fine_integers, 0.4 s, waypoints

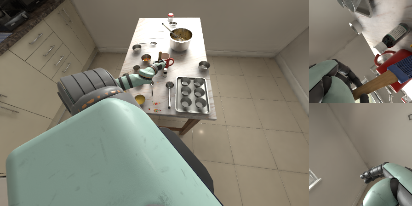R 495 54 1396, 50 83 -25, 85 -53 -8, 81, tips 13 -10 103, 18 89 104, 3 90 105. L 419 489 942, 52 83 -19, -84 54 3, 5, tips 15 -26 90, 15 -51 91, 5 -37 55. Head 52 60. Camera 65 54 1416, 25 39 -89, 78 -62 -5
49460,5438,139584,-18469,-9527,-13627,8060,1260,-1033,10330,1784,8897,10429,338,8961,10529,41939,48872,94155,-8535,16092,7486,532,1460,-2604,8992,1538,-5055,9139,515,-3737,5457,9002,10516

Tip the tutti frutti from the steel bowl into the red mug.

49528,5408,139577,-18471,-9518,-13626,8060,1258,-1031,10331,1784,8896,10429,337,8961,10529,43585,49104,94214,-5920,16919,5348,0,1537,-2983,8859,1552,-4731,8985,514,-3728,5376,8992,10503
